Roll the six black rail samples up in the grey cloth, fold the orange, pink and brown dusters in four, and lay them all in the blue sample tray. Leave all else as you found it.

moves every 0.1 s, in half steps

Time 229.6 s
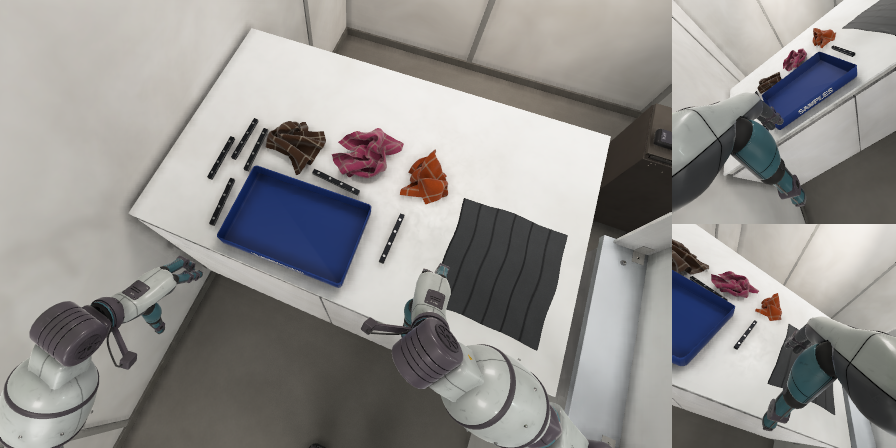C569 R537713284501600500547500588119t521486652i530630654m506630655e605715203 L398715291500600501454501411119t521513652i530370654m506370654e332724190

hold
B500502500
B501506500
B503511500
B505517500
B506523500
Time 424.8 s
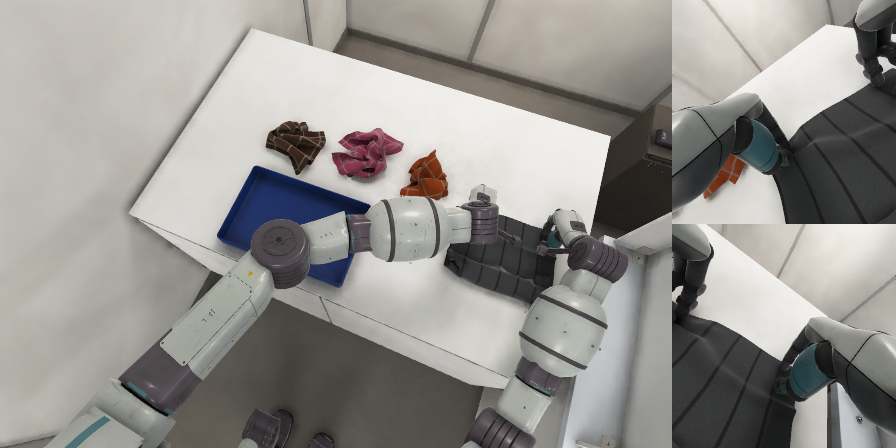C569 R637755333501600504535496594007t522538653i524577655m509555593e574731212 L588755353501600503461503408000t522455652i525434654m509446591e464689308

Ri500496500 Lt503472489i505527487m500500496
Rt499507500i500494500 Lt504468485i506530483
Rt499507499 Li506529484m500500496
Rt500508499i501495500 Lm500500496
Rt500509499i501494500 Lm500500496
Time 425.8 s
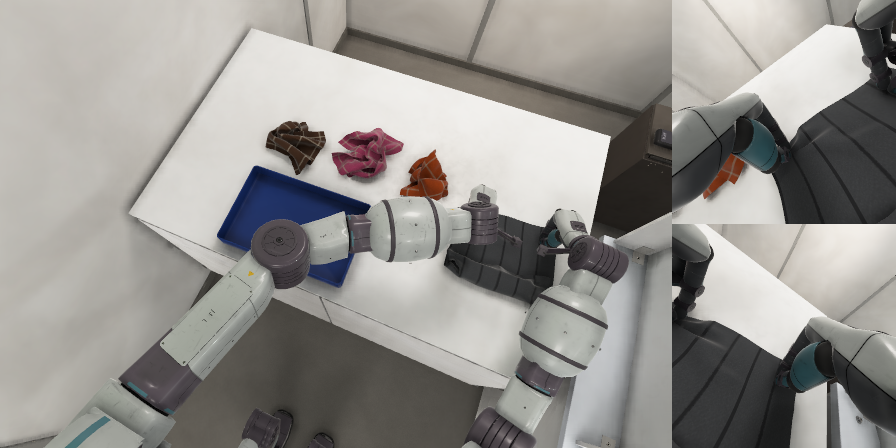C569 R637755333501600504535496594000t522547655i525564655m509555593e574731212 L588755353501600503461503408000t521450651i526438653m509445580e464689308

Rt500506498i499500500
Rt501515495i502489497m500500498
Rt503528489i505476490m500499496
Rt505539481i508464481
Rt505540480i508464480m500500496
R502516502m500500496
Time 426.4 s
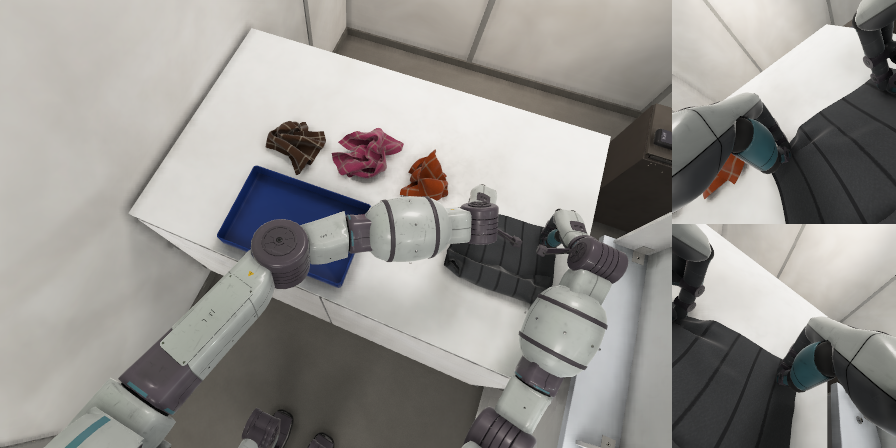C569 R637755333501600504535495594000t521550653i525563655m509554589e574731212 L588755353501600503461503408000t521450651i526438653m509445578e464689308

Rm500500496
Rt506539481m500500496
Rm500500496
Rm500500496
Rm500500496
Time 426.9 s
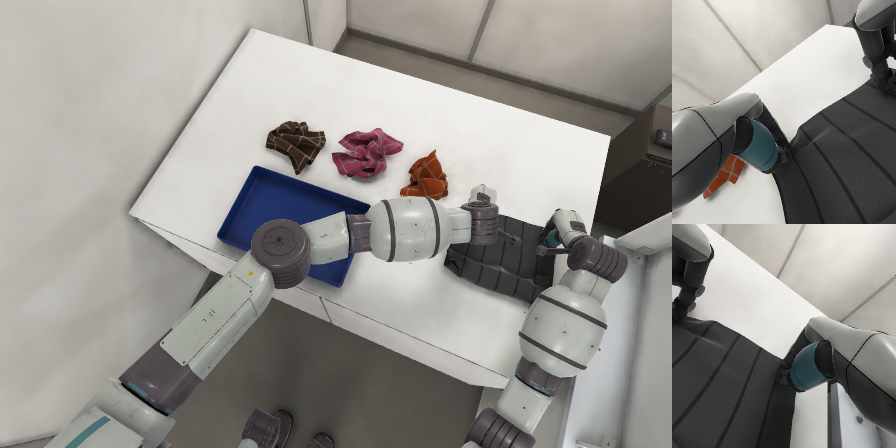C569 R637755333501600505535495594000t521550653i525563655m509554582e574731212 L588755353501600503461503408000t521450651i526438653m509445578e464689308

Rm500501497
Rm500501498
Rm500502498 L503506505
Rm500501499 L503508507
L503508505
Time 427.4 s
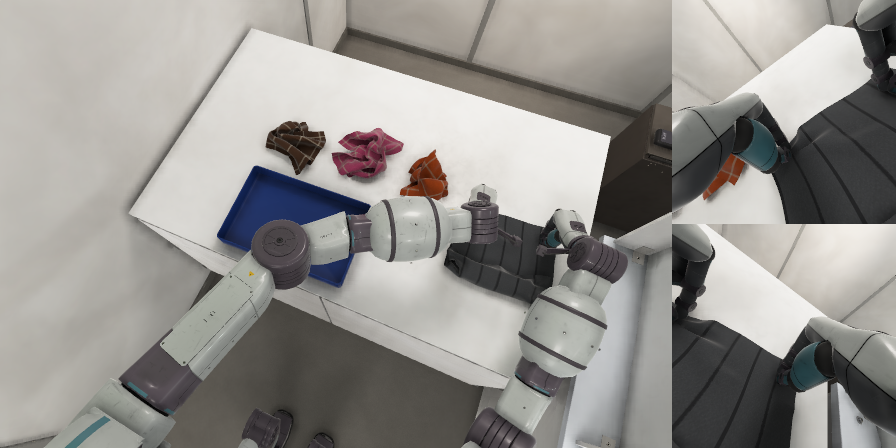C569 R637755333501600505535495594000t521550653i525563655m509556579e574731212 L589755353501600503461503408000t521450651i526438653m509445578e464689307

Lt505468485
hold
Ri507465481 Li506531483
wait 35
R504514503
R504510503
R502506502498500500500
R502500502
R502496500498500500500
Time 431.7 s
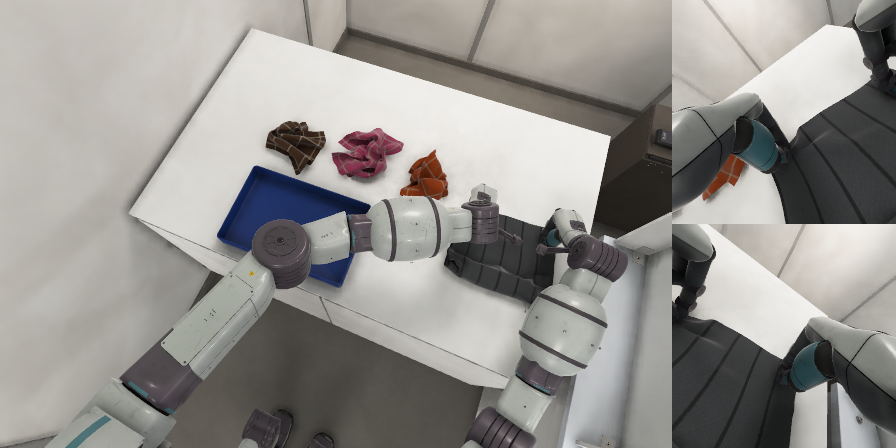C569 R637755334501600504535496594000t520551653i526563655m509556579e574731212 L589755353501600503461503408000t520451651i526439653m509445578e464689307

R502492500498500500500
R502490500
R500494502498500502500
Rt503525489i504477489
R500502502t503521491i503482492m500501498
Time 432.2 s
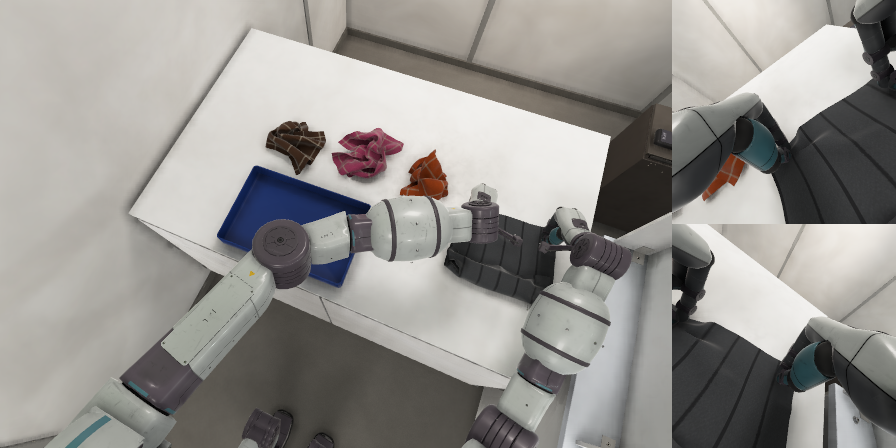C569 R637753333500600502535498594000t520551653i526564655m509556579e575729213 L589755353501600503461503408000t520451651i526439653m509445578e464689307

Rt502517493i503486494m500501497
Rt502516493m500501497
Rt501509496i502492497m500501497
Rt500501499i499500500m500501497
Rt500500499i499501500m500499502
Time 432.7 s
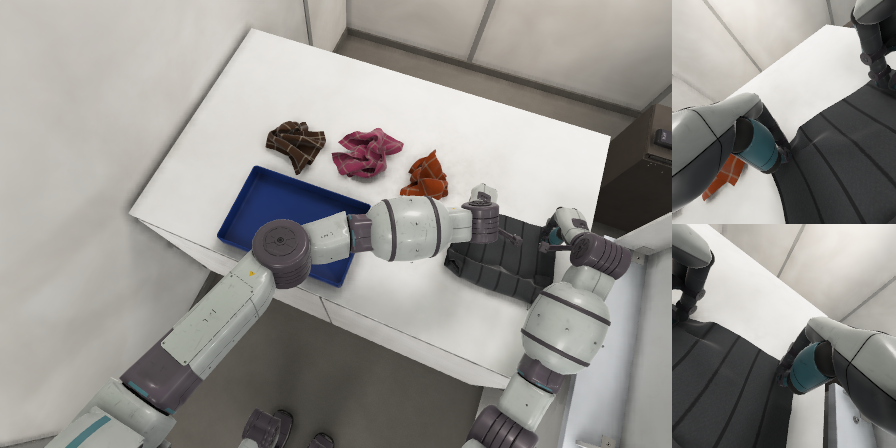C569 R637753333500600502535498594000t521550653i527565655m509558574e575729213 L589755353501600503461503408000t520451651i526439653m509445578e464689307

R502504502m500498506
Rm500498508
Rt500502499m500499507
Rt501508497i501493498m500499505
Rt502522491i502479491
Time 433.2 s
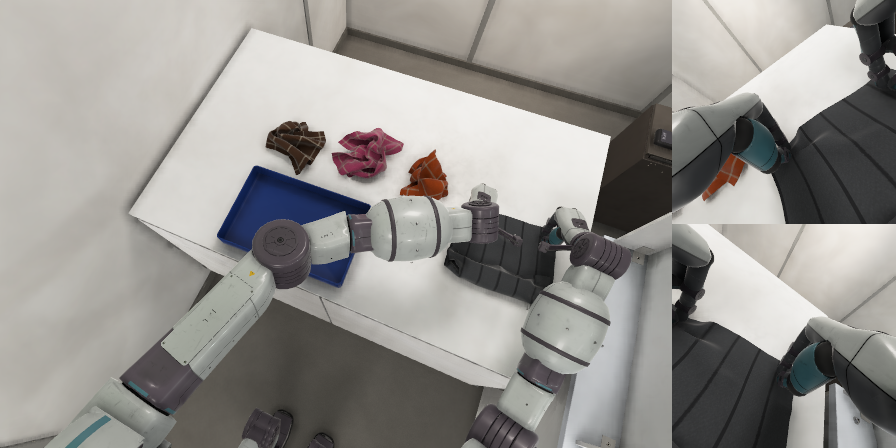C569 R637754334500600502535498594000t521550652i527565655m509555584e575729213 L589755353501600503461503408000t520451651i526439653m509445578e464689307

Rt502517493i503483493m500500502
Rt501501498i501500499m500500504
Rt500482501i498518502m500500507
Rt499475501i493527502m500500507
Rt500479502i496522501
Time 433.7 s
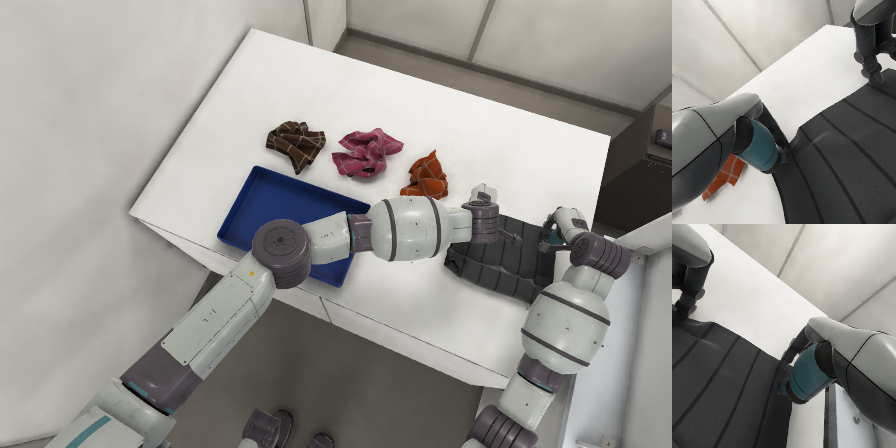C569 R637754334500600502535498594014t520534652i526583656m509554592e575729213 L589755353501600503461503408000t520451651i526439653m509445578e464689307

Ri497510500
Rt501498501i498501499
hold
Rt501502500i499498499
hold
Rt500501500i499499500
Rt500501501
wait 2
Ri500499500
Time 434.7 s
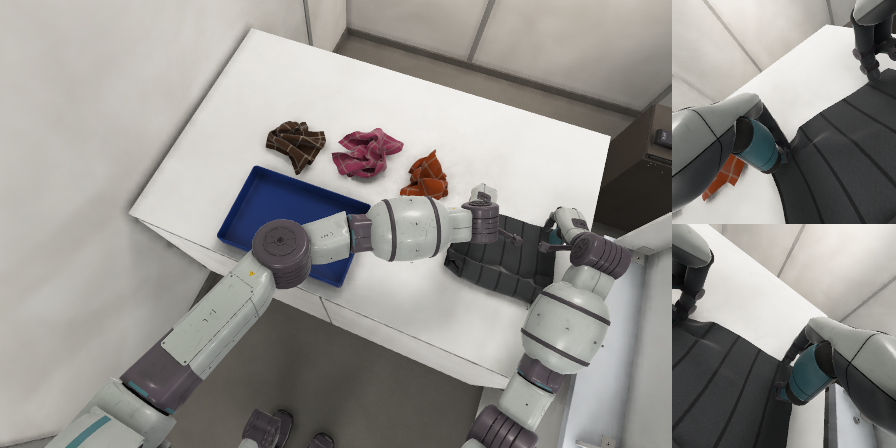C569 R637754334500600502535498594018t521531653i523585655m509555592e575729213 L589755353501600503461503408000t520451651i526439653m509445578e464689307

Rt500501500
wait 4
R502502502
R501502506
R502502509
R502504511
R502506509
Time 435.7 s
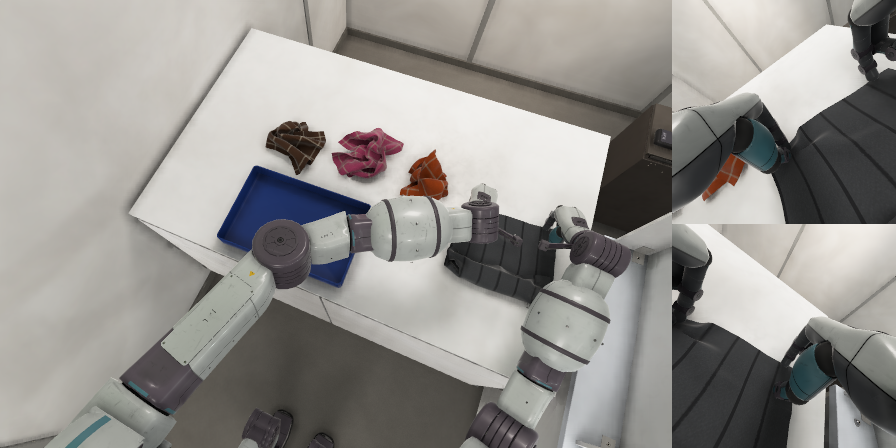C569 R637754335500600502535498594018t521531653i523585655m509555592e574728215 L589755353501600503461503408000t520451651i526439653m509445578e464689307

R501510506
R502512502
R502512500
R502512500
R500516500
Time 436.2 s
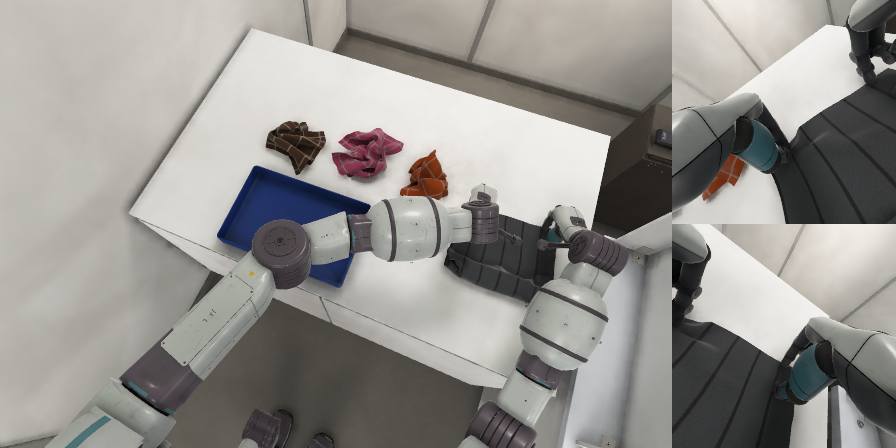C569 R637755335500600502535498594018t521532653i523585655m509555592e574728215 L589755353501600503461503408000t520451651i526439653m509445578e464689307

R500520502
R502522502
Rt501500500
Rt501500500
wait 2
Rt500503500i500495499
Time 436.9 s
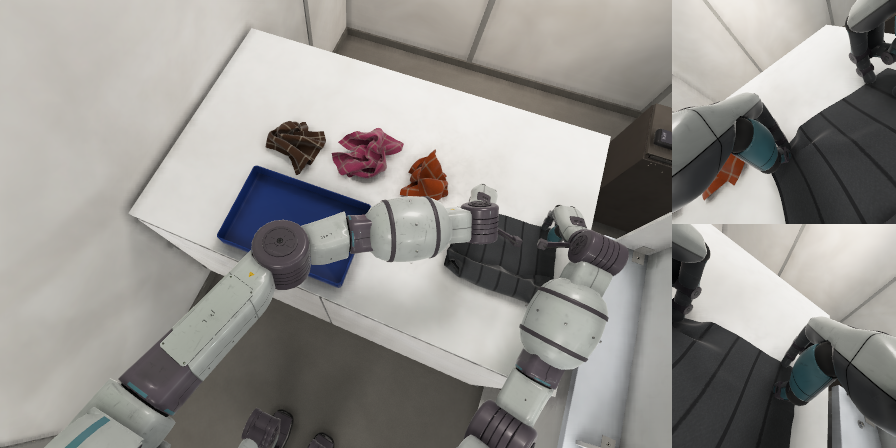C569 R637756335500600501535499594018t521531653i523585655m509555592e574728216 L589755353501600503461503408000t520451651i526438653m509445578e464689307

Rt500504500i500494499
Ri500494500
Rt500504500i500496500
Rt500505500i500496500
Ri501495500
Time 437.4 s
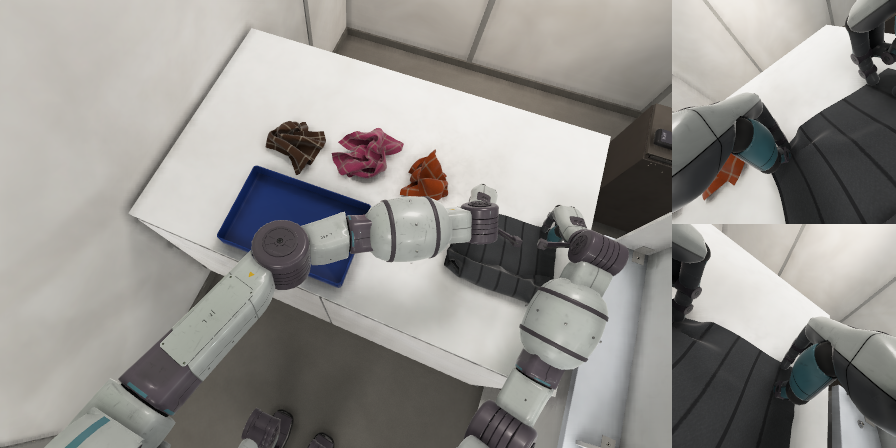C569 R637755335500600501535499594013t521532653i523578655m509555592e574728216 L589755353501600503461503408000t520451651i526438653m509445578e464689307

Rt501506500
Rt501507500i501496500
Ri500495500
Rt500508499
Rt500510499i500495500
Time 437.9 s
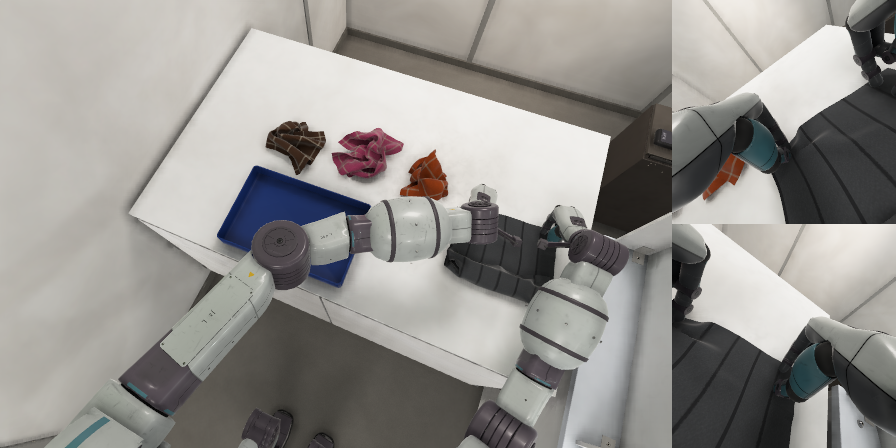C569 R637755335500600501535499594009t521534654i524571655m509555592e574728216 L589755353501600503461503408000t520451651i526438653m509445578e464689307

Ri501495500
Ri501495500
Rt501511499i501495500
Rt501511499i501495499
Rt501511499i501495499
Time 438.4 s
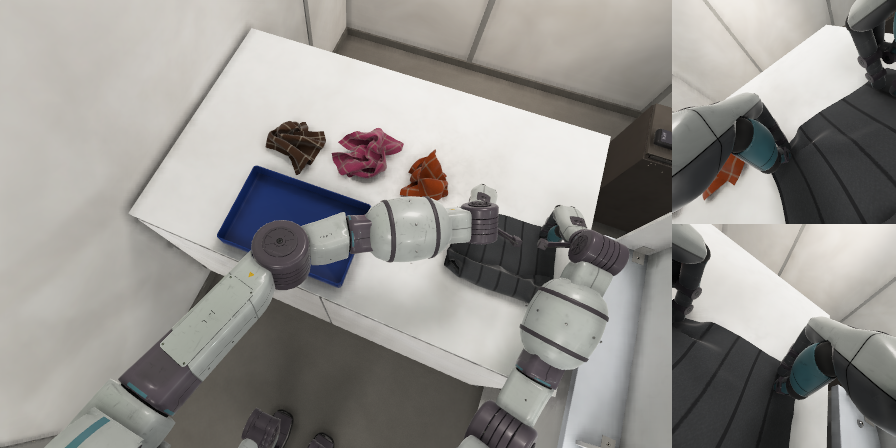C569 R637755335500600501535499594002t521537655i525564655m509555592e574728216 L589755353501600503461503408000t520451651i526438653m509445578e464689307

Rt500512498i500497499
Rt500513498
Rt500513498
Rt501512498
Rt501512498
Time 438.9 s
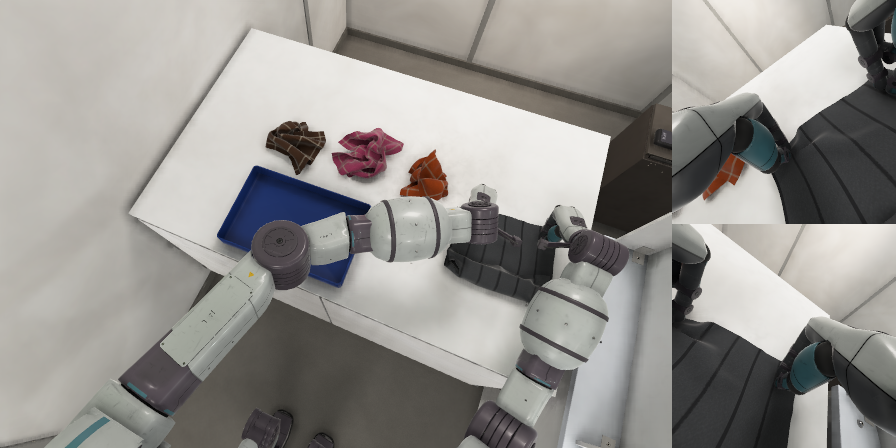C569 R637755335500600501535499594000t521543655i526561654m509555592e574728216 L589755353501600503461503408000t520451651i526438653m509445578e464689307

Ri500502500
Rt502521493i502489496m500500499
Rt504534486i505475488m500499496
Rt506543479i507465481
Rt506541480m500500496
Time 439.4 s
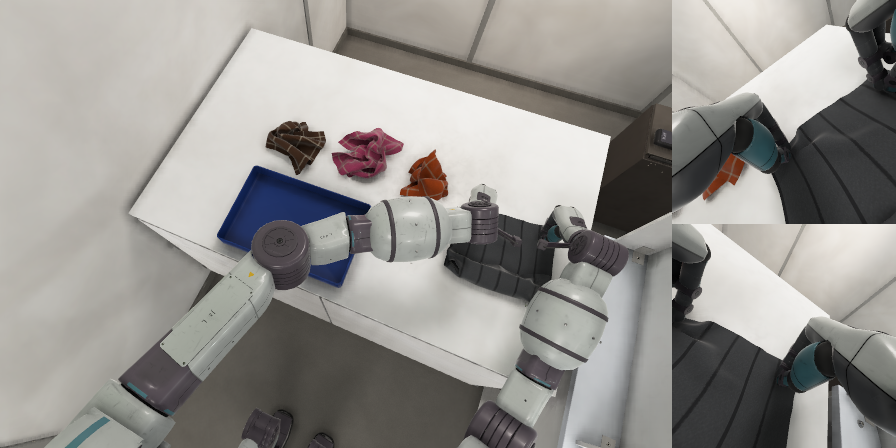C569 R637755335500600502535499594000t520549654i526561654m509554589e574728216 L589755353501600503461503408000t520451651i526438653m509445578e464689307

Rm500500496
Rm500500496
Rm500500496
Rm500500496
Rm500500496
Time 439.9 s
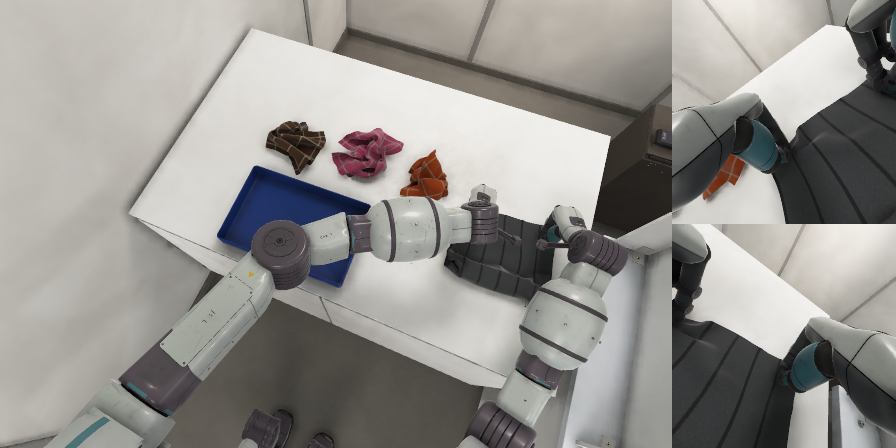C569 R637755335500600502535498594000t520549654i526561654m509554583e574728215 L589755353501600503461503408000t520451651i526438653m509445578e464689307

Rm500500496
Rm500501497
hold
Rm500501499
Rm500501499
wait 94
R504518503
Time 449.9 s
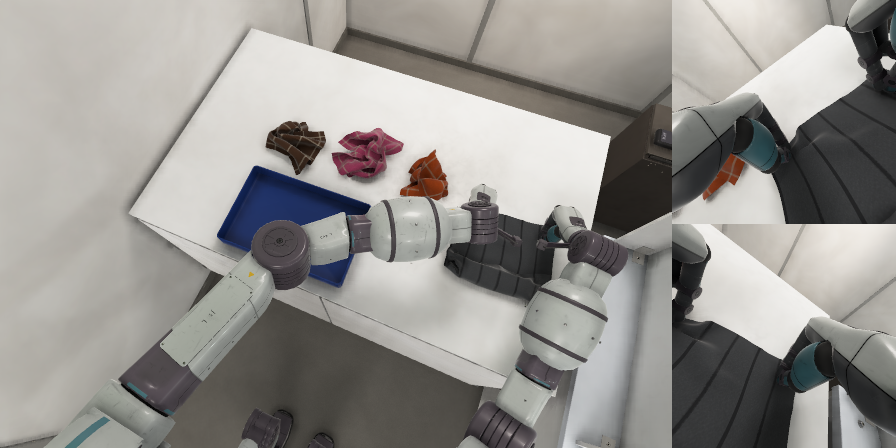C569 R637755335500600502535498594000t520549654i526561654m509556578e574728215 L589755353501600503461503408000t520451651i526438653m509445578e464689307

R502516502
R501510504
R499504504
R499500504500500500500
R497494504 Lt506467485
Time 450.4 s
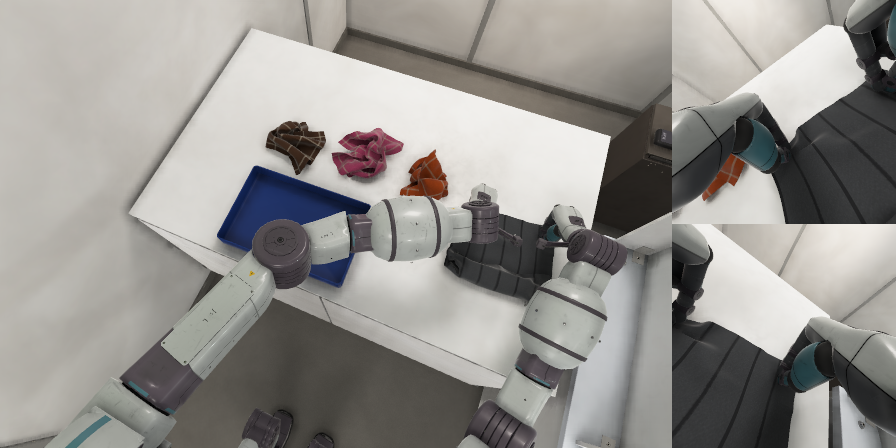C569 R636755336500600501535499594000t519550653i526561654m509556578e574728216 L589755353501600503461503408000t520451651i526439653m509445578e464689307

R498490502498500500500
R498492502
hold
hold
Rt505524490i504481491m500501497 Li507532483
Rt504519492i503486494
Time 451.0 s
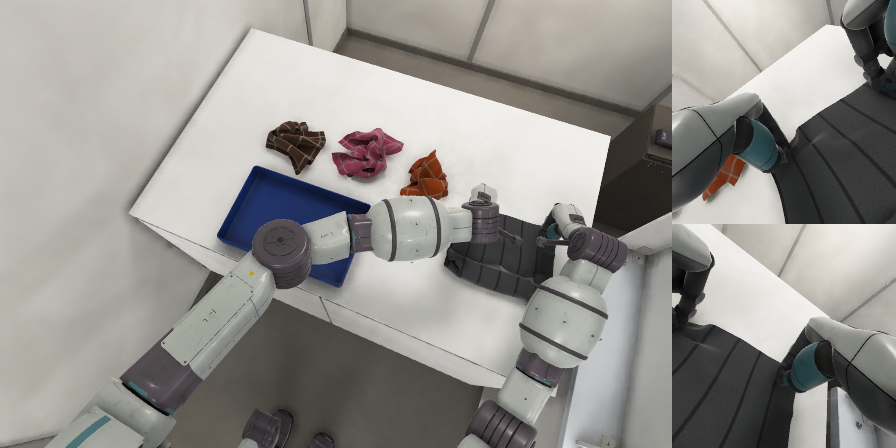C569 R636754336500600501535499594000t519549653i525561654m509556578e574728216 L589755353501600503461503408000t520451652i526438653m509445578e464689307

Rt503514494i502491496m500501497
Rt502511495i502494497m500501497 Lt506466484i507532482
Rt501506497i500498499
Rt501499499i500504501m500499502
Rt501486500i498517502m500497509
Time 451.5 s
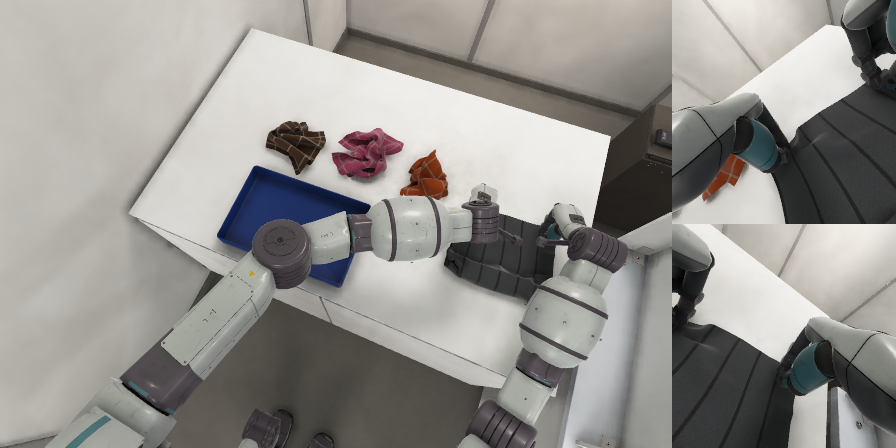C569 R636754336500600501535499594000t520549652i527564655m509557574e574728216 L589755353501600503461503408000t520451652i526439654m509445578e464689307

Rt501477500i497524501m500496513
Ri496523500m500498514
Rt500488500i498513499m500500511
hold
Rt500500501i499500500
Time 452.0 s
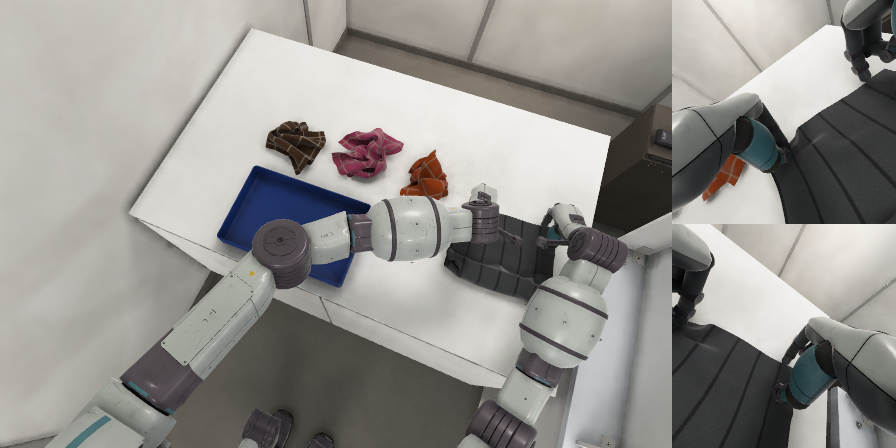C569 R636754336500600501535499594025t521527652i523589655m509554592e574728216 L589755353501600503461503408000t520451652i526439654m509445578e464689307

hold
R500502502
Rt501501500i500499500
R499500504
hold
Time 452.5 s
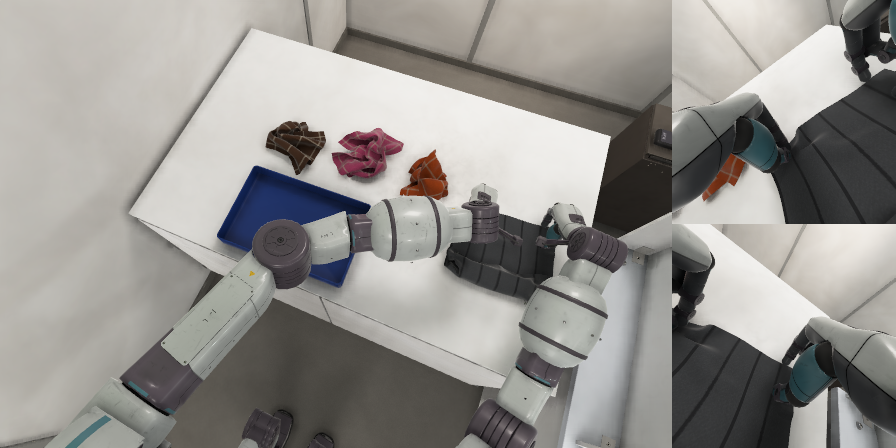C569 R636754336500600501535499594023t521528653i523589655m509554593e574728216 L589755353501600503461503408000t520451652i526439654m509445578e464689307

R500502502t500501500i500499499
Rt500501500
R500502502
hold
R500502502
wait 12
R500504500
R500506500
